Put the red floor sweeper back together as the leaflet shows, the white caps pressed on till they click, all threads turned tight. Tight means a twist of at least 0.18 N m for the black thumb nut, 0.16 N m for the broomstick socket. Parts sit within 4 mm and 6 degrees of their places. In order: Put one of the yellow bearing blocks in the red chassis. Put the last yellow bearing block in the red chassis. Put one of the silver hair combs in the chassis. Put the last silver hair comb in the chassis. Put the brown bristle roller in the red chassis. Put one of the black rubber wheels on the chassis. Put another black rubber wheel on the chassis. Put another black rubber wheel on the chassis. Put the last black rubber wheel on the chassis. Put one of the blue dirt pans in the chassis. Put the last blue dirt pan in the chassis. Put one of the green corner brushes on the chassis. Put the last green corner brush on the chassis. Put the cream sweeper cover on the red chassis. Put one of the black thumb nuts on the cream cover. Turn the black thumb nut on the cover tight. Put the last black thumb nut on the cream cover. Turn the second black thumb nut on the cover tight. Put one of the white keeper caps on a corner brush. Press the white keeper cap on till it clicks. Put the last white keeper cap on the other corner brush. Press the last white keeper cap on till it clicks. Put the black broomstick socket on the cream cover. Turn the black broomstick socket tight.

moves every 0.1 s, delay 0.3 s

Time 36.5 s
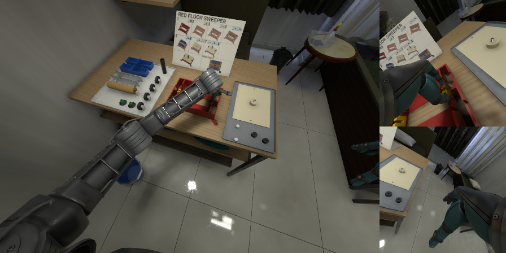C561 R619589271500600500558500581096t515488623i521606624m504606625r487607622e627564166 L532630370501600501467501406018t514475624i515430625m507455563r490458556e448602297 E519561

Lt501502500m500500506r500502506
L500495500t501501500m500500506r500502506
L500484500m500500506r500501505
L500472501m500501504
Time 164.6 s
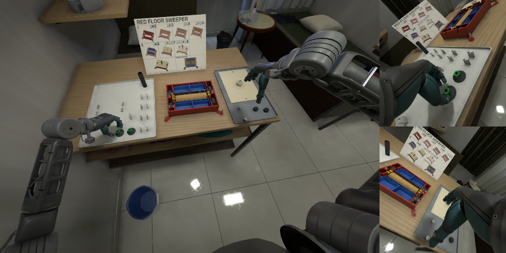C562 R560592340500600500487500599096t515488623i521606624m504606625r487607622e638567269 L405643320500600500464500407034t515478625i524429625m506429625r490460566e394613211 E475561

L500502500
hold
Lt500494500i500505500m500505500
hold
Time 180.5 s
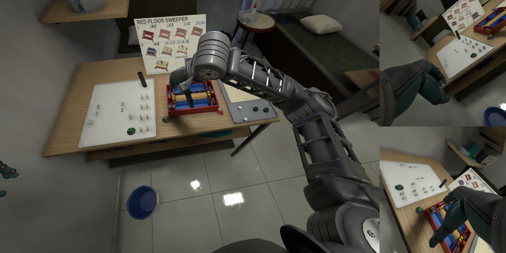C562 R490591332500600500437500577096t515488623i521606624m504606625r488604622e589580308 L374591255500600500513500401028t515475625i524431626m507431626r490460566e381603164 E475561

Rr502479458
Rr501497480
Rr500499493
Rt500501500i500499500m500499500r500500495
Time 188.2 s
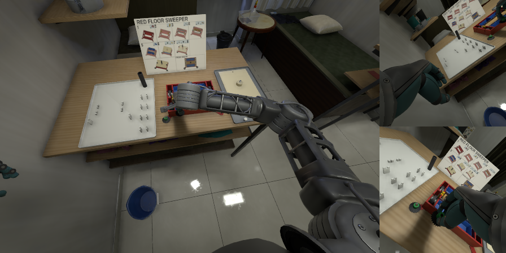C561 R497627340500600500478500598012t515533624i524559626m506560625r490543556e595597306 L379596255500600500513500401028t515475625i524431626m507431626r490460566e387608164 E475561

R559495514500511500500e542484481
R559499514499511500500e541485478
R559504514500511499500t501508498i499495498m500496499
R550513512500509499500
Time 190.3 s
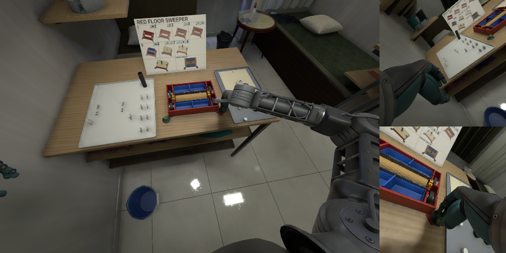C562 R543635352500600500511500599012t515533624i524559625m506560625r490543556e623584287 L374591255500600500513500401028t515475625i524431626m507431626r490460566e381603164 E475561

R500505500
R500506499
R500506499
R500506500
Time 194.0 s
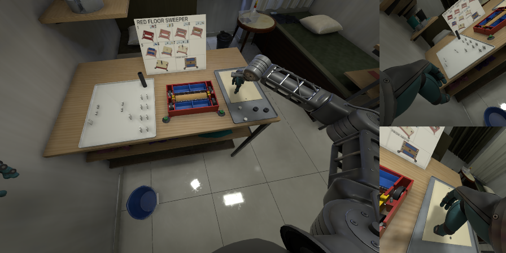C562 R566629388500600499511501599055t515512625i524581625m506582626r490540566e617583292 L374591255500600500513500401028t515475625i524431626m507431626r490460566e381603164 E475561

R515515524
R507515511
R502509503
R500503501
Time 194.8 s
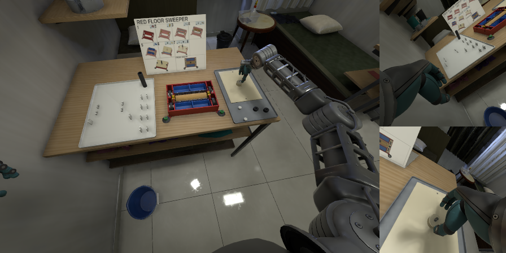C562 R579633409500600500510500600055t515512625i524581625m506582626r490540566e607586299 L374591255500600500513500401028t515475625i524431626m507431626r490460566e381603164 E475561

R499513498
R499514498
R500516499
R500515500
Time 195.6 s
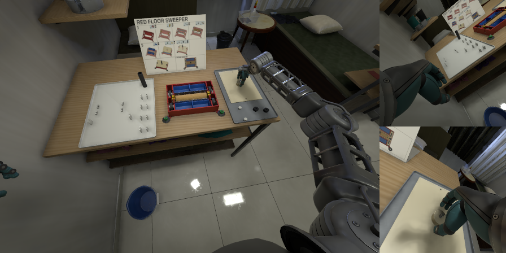C562 R578642408500600500510500600055t515512625i524581625m506582626r490540566e607589298 L374591255500600500513500401028t515475625i524431626m507431626r490460566e381603164 E475561

hold
Rt500506500i500495500m500495500
hold
Rt500506500i500495500m500494500
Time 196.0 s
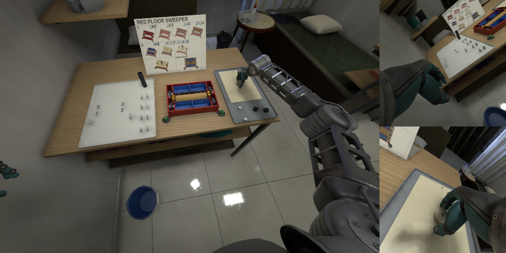C562 R579644408500600500510500600054t515512625i524581625m506582626r490540566e607589298 L374591255500600500513500401028t515475625i524431626m507431626r490460566e381603164 E475561

Rt500505500i500495500m500494500
Rt500504500i500495500m500494500
Rt500504500i500495500m500494500
Rt500505500i500495500m500499500
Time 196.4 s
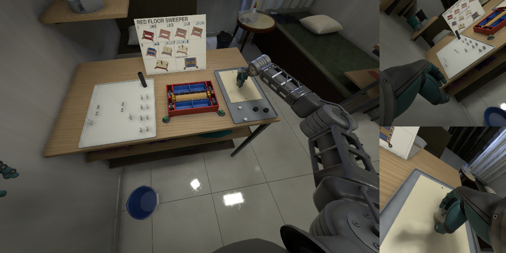C562 R579644408500600500510500600041t515519625i524575625m506575626r490540566e607589298 L374591255500600500513500401028t515475625i524431626m507431626r490460566e381603164 E475561

Rt500502500i500494500
Rt500504499i499498500m500496499
Rt500510498i499496499m500492498r500500498
Rt501513497i499494498m500492497r500500497
Rr500500497
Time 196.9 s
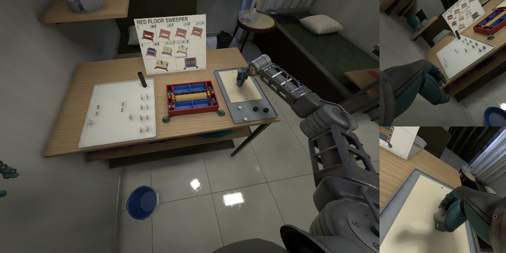C562 R579644408500600500510500600034t515522625i524570626m506571626r490540566e607589298 L374591255500600500513500401028t515475625i524431626m507431626r490460566e381603164 E475561

Rt501513497i499493498m500492497r500500497
Rm500492498r500500497
Rr500500497
hold
Rr500501497
R500498500
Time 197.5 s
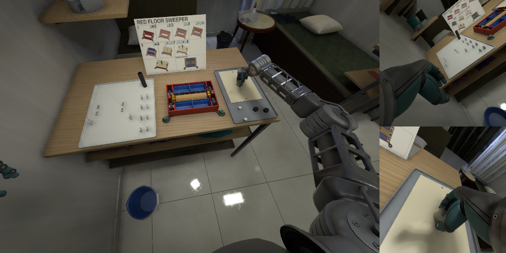C562 R579644408500600500510500600033t515523624i524570625m506571626r490540560e607589298 L374591255500600500513500401028t515475625i524431626m507431626r490460566e381603164 E475561

R500489500
R498478499500499500500r500501498
R491467497500495500500t501515497i499493499m500491498
R481462493500489500500t501517496i499492498m500490497r500501499
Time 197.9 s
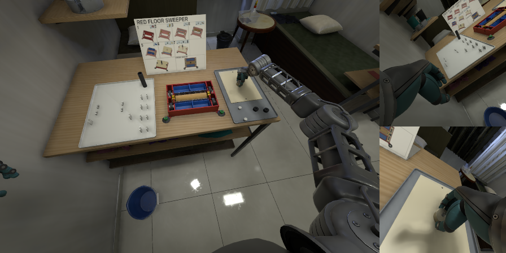C562 R578643408500600500510500600033t515523624i524570625m506571626r490541558e607588298 L374591254500600500513500401028t515475625i524431626m507431626r490460566e381603164 E475561

R468465488500482500500t501519495i499491498r500501499
R458474483500477500500
R454483481500474500500
R454487481500474501500
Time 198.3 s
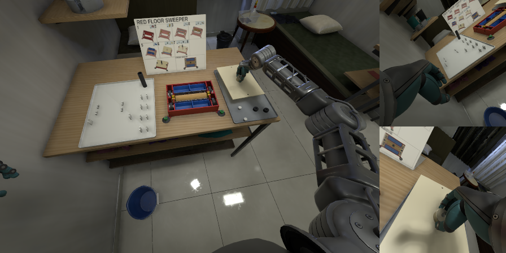C562 R571629405500600500495500600033t515523624i524569625m506571626r490542556e609585298 L374591255500600500513500401028t515475625i524431626m507431626r490460566e381603164 E475561

R455490482499474501500
R454491482499474500500e491499505
R453491482500474500500
R454491481500474501500
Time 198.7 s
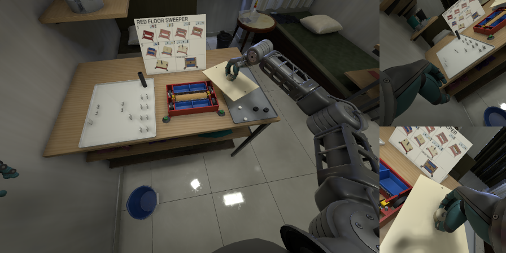C562 R552624397500600500459500591032t515523624i524569625m506571626r490543555e609585298 L374591255500600500513500401028t515475625i524431626m507431626r490460566e381603164 E475561

R455492481500475501500
R455491481500475500500
R454491482500474500500
R454491482500474500500
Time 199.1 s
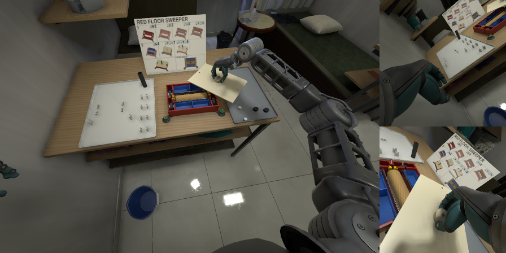C562 R533621389500600500429500570032t515523624i524569625m506571626r490543555e603586301 L374591255500600500513500401028t515475625i524431626m507431626r490460566e381603164 E475561

R454494482500474500500
R455497482499475500500e469498510
R460503483499478500500
R467509486500482500500
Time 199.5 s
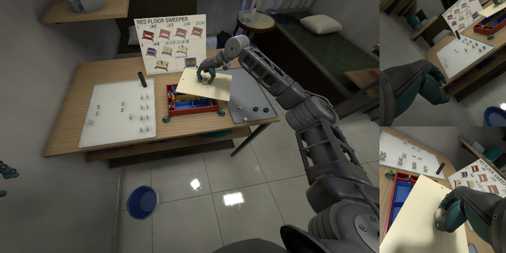C562 R514618381501600500408500540032t515523624i524569625m506571626r490543555e592587306 L374591255500600500513500401028t515475625i524431626m507431626r490460566e381603164 E475561

R479515491500488501500
R490517496500494501500
R498511499500498500500
hold
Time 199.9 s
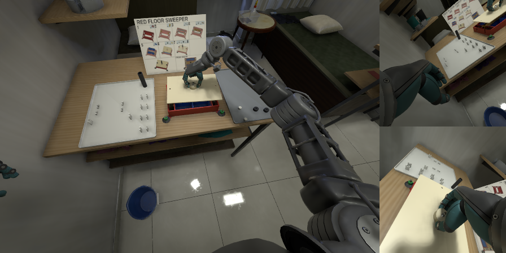C561 R505627376500600500401500513032t515523624i524569625m506571626r490543555e587592309 L379596255499600500513500401028t515475625i524431626m507431626r490460566e387607164 E475561

R500499501
hold
hold
R501500500501500500500
R501500500502500500500
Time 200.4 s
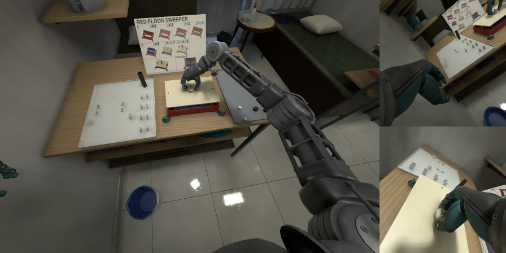C561 R505629376500600500401500512032t515523624i524569625m506571626r490543555e586594309 L379596255500600500513500401028t515475625i524431626m507431626r490460566e387608164 E475561

R501501499503500500500
R501501499
R501501500
R500501500
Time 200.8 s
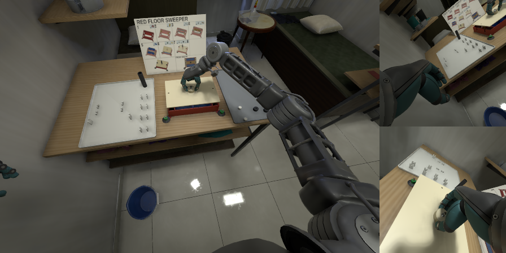C561 R505630376500600502401500512032t515523624i524569625m506571626r490543555e587594308 L379596255500600500513500401028t515475625i524431626m507431626r490460566e387608164 E475561

R500502501
R500503500
R500502500
hold
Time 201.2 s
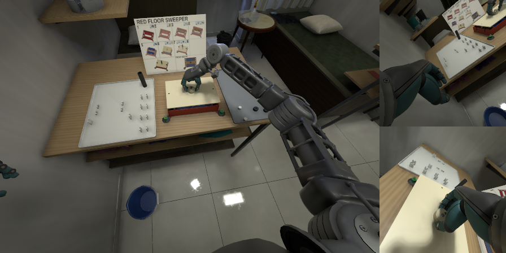C561 R505631376500600503401500512032t515523624i524569625m506571626r490543555e588595308 L379596255500600500513500401028t515475625i524431626m507431626r490460566e387608164 E475561

R499500501
R499500500
R500500500
R501500500
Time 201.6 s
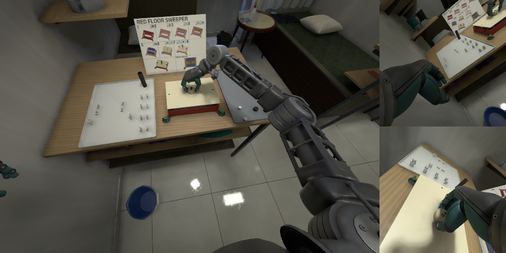C561 R505632376500600503401500512032t515523624i524569625m506571626r490543555e588595308 L379596255500600500513500401028t515475625i524431626m507431626r490460566e387608164 E475561

R501501500
R500501500
R499502501
R499503501
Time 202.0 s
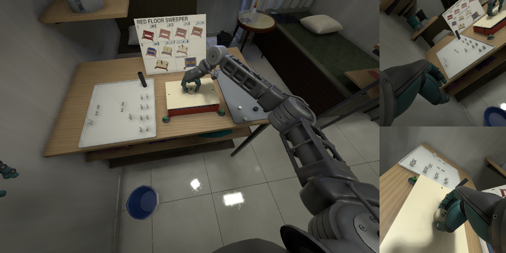C561 R505632376500600503401500512032t515523624i524569625m506571626r490543555e588595308 L379596255500600500513500401028t515475625i524431626m507431626r490460566e387608164 E475561

R500504500
R500504500
R500503500501501500500
R500503501
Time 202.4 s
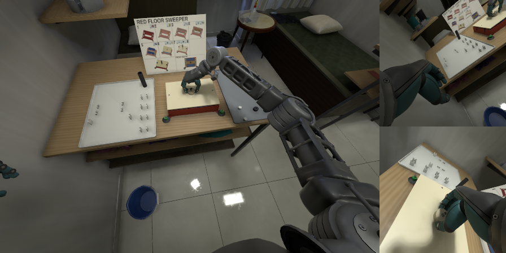C561 R505634376500600503401500512032t515523624i524569625m506571626r490543555e587596308 L379596255500600500513500401028t515475625i524431626m507431626r490460566e387608164 E475561

R500502501
R500502500
R500500500
hold
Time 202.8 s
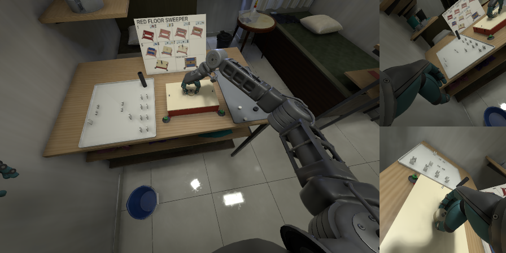C561 R505636376500600504401500513032t515523624i524569625m506571626r490543555e588597307 L379596255500600500513500401028t515475625i524431626m507431626r490460566e387608164 E475561

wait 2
R500500500t501514497i499494499m500492497
Rt500505499i500498499m500497499
Rt500499500i500501500m500501500
Rt500497500i500503500m500503500
Rt500495500i500505500m500505500
Rt500493500i500508500m500508500r500498505
Rt500495500i499506500m500505499r500499505
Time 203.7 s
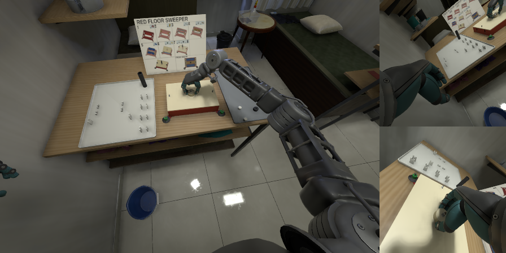C561 R505636376500600504401500513037t515521624i525571625m506573626r490543555e588597307 L379596255500600500513500401028t515475625i524431626m507431626r490460566e387608164 E475561

Rt500498500i499503500r500499505
R500499500r500499506
R500489500
R502478500500499500500t500504500i500496500m500495500r500499504
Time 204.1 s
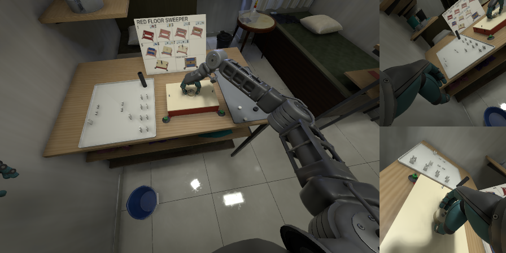C561 R505636376500600504401500513049t515515624i524578625m506579625r490541560e588597307 L379596255500600500513500401028t515475625i524431626m507431626r490460566e387608164 E475561

R514471498t500510499m500496500r500500501
R530472496499498500500t500503500r500500501
R547484492499497500500t500510498i500495499m500495499r500500499e536492492
R557497490499495500500t500498500i500499500m500499500r500500501e544494486
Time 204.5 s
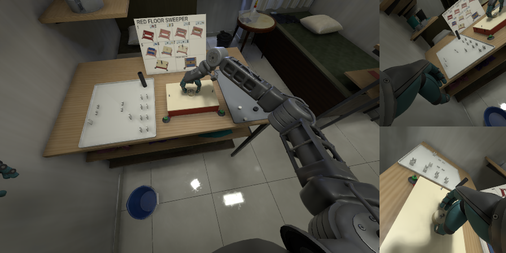C561 R506630376500600504401500512045t515517624i524576625m506576625r490540565e590595308 L379596255500600500513500401028t515475625i524431626m507431626r490460566e387608164 E475561

R562506489499495500500e545499481
R562508489499495500500r500500501e542499479
R562509489499495500500i500501500
R562509490499495500500
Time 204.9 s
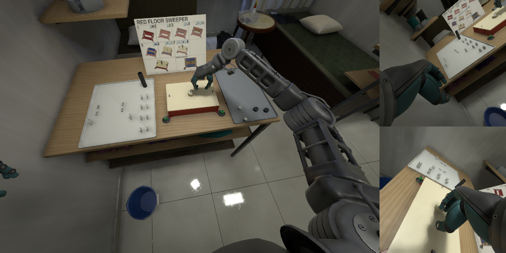C562 R520620372500600503400500507035t515523624i524573625m506573625r490540566e601588302 L374591255500600500513500401028t515475625i524431626m507431626r490460566e381603164 E475561

R562509490499495499500
R561509489499496499500
R561509489499496500500
R562510489499495500500
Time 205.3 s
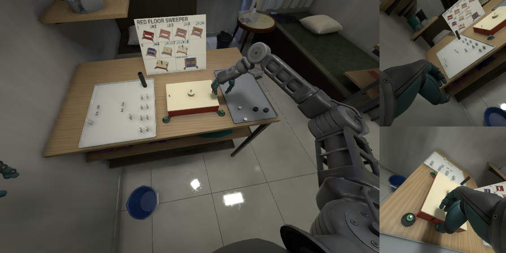C562 R549624366500600502400500499040t515520624i524574625m506574625r490540566e617586292 L374591255500600500513500401028t515475625i524431626m507431626r490460566e381603164 E475561

R562509490499495500500
R562509490499495499500
R561510490499496499500
R560512489499496500500
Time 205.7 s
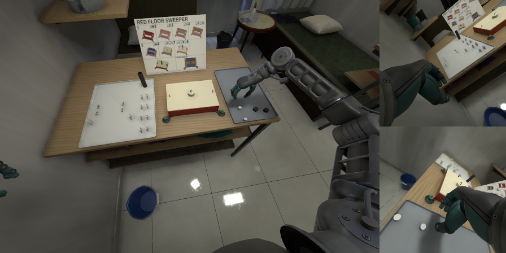C562 R575628362500600501400500493040t515520624i524574625m506574625r490540566e627581283 L374591255500600500513500401028t515475625i524431626m507431626r490460566e381603164 E475561

R554515490499496500500
R546517492499496500500
R530519494
R515519497500499499500
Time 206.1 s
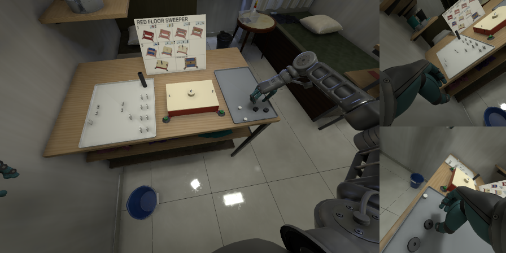C562 R599633358500600500401500487040t515520624i524574625m506574625r490540566e633577277 L374591255500600500513500401028t515475625i524431626m507431626r490460566e381603164 E475561

R505513499
R501505500
hold
hold
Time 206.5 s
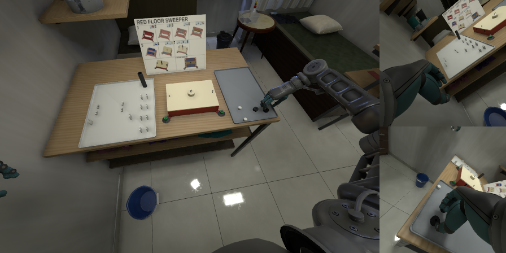C562 R607640356500600500401500484040t515520624i524574625m506574625r490540566e633578277 L374591255500600500513500401028t515475625i524431626m507431626r490460566e381603164 E475561

R500501500
R501504500
R501505500
R501505499
R501504499
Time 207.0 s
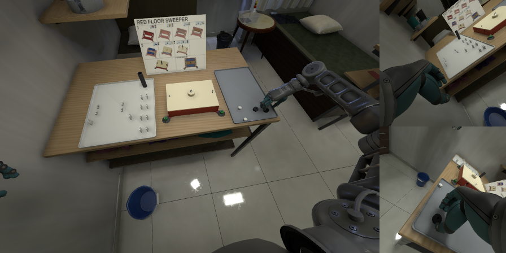C562 R608640356500600500401500484040t515520624i524574625m506574625r490540566e633578277 L374591255500600500513500401028t515475625i524431626m507431626r490460566e381603164 E475561

R501505500
R500505500
R500505500
R500505500
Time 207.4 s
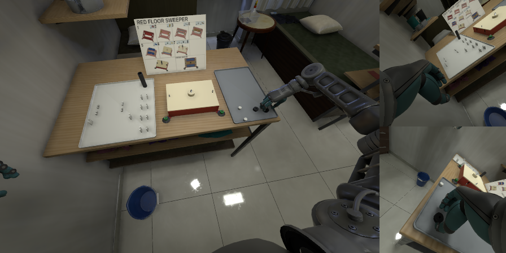C562 R608643356500600500401500484040t515520624i524574625m506574625r490540566e633578277 L374591255500600500513500401028t515475625i524431626m507431626r490460566e381603164 E475561

R500504500
R500503500
R500502500
R500503500
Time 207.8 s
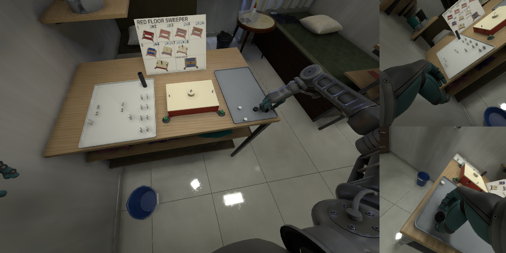C562 R608644356500600500401500484040t515520624i524574625m506574625r490540566e632579277 L374591255500600500513500401028t515475625i524431626m507431626r490460566e381603164 E475561

R500503500
hold
R500502500
R500502500
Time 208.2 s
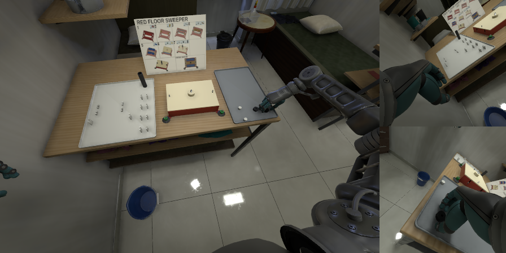C562 R608646356500600500401500484040t515520624i524574625m506574625r490540566e632580277 L374591255500600500513500401028t515475625i524431626m507431626r490460566e381603164 E475561

R500503500
R500500500
hold
hold
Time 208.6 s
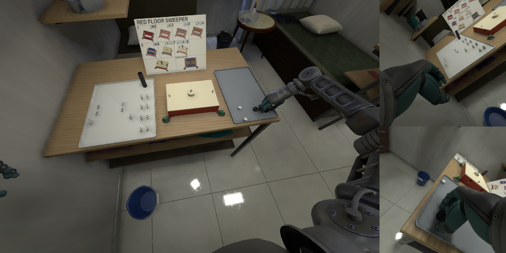C562 R608646356500600500401500484040t515520624i524574625m506574625r490540566e632580277 L374591255500600500513500401028t515475625i524431626m507431626r490460566e381603164 E475561

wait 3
R500499500
R501498500500499501500t500504500i500496500m500496500
hold
R500499500t500504500i500496500m500496500
Rt500503500i500496500m500496500
Rt500503500i500496500m500496500
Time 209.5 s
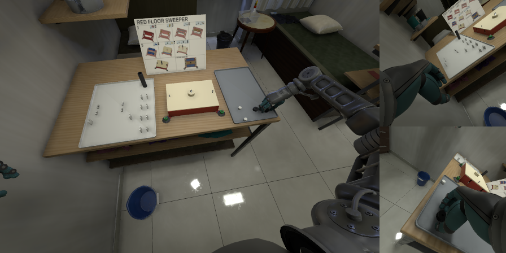C562 R608646356500600500401500484036t515522624i524572625m506572625r490540566e632580277 L374591255500600500513500401028t515475625i524431626m507431626r490460566e381603164 E475561

Rt500503500i500496500m500496500
Rt500503500i500496500m500496500
Rt500503500i500496500m500496500
Rt499499500i500496500m500501500
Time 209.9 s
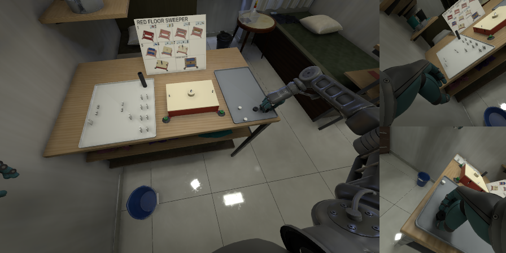C562 R608645356500600500401500484027t515526624i524567625m506567625r490540566e632580277 L374591255500600500513500401028t515475625i524431626m507431626r490460566e381603164 E475561

Ri500498500m500501500
Rt500505499m500498499r500500499
Rt501510498i499498499m500495499r500500497
Rt501507499i500499499m500497499
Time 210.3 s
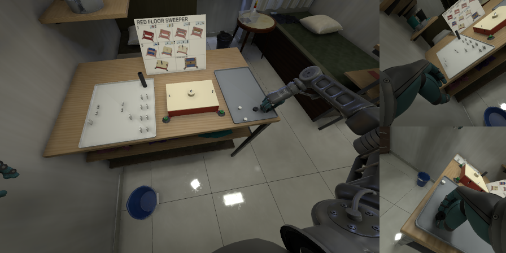C562 R608645356500600500401500484025t515525624i524563625m506566625r490540566e632580277 L374591255500600500513500401028t515475625i524431626m507431626r490460566e381603164 E475561

Rm500497499r500500497
Rt501506499i500497500m500496499r500500497
Rt501507498i499497499
Rt501508498i499496499m500495498r500500497
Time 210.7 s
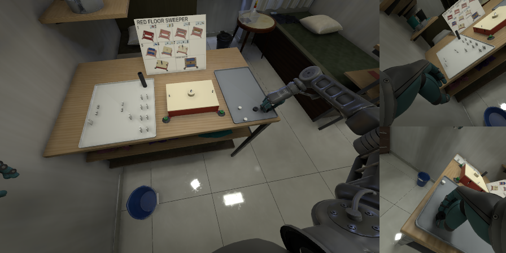C562 R608645356500600500401500484022t515527624i524564625m506565625r490540564e632580277 L374591255500600500513500401028t515475625i524431626m507431626r490460566e381603164 E475561

R500498500
R499490500r500501497
R496480501
R484474506
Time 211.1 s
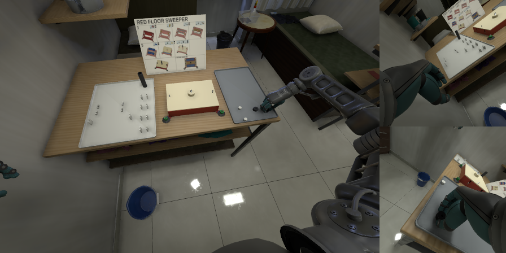C562 R608645356500600500401500484022t516528624i524563625m507565625r490540560e632580277 L374591255500600500513500401028t515475625i524431626m507431626r490460566e381603164 E475561

R470474510m499495499r500501499
R455478514
R447482516
R443485517
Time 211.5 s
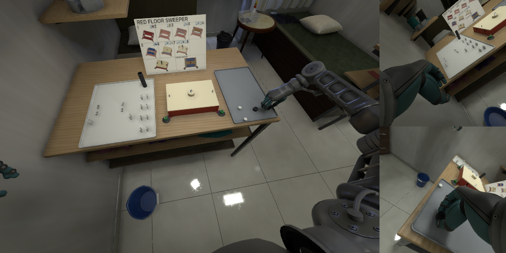C562 R602636358500600500401500484022t516528624i524563625m506565625r490541558e632579278 L374591255500600500513500401028t515475625i524431626m507431626r490460566e381603164 E475561

R442487517
R442488517
R442488518
R442488518e466505526
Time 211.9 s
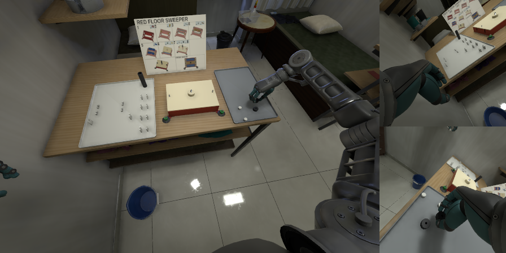C562 R583630364500600500401500484022t516528624i524563625m506564626r490542557e623585286 L374591255499600500513500401028t515475625i524431626m507431626r490460566e381603164 E475561

R442488517
R443489517
R444491517
R449496515t499508498r500501499
